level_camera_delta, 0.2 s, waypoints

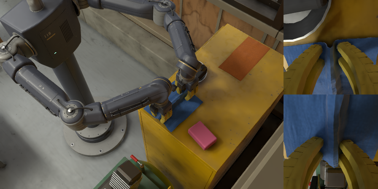R 1 1230 588, 0 100 0, 68 0 -73, 26. L 122 1230 701, 0 100 0, 69 0 -73, 25. Camera 1237, -6 87 50, 100 7 0

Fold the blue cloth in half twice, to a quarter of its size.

R500499500500500500490 L500500500500500500490
